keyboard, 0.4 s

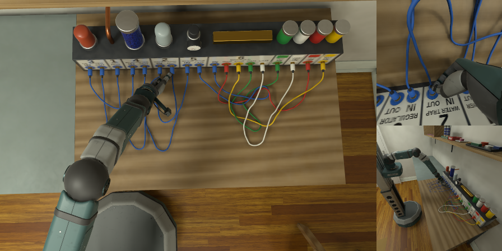R -66 1227 345, 59 29 75, -45 89 1, 0, tips 17 41 123, 17 51 124, 6 45 62. Base. Camera 1276, 1 99 13, 100 -1 0

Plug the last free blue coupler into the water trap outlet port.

> a19 r11 s28 j1 z13 thumb -1 -18 3 index -3 17 3 middle 0 -1 10
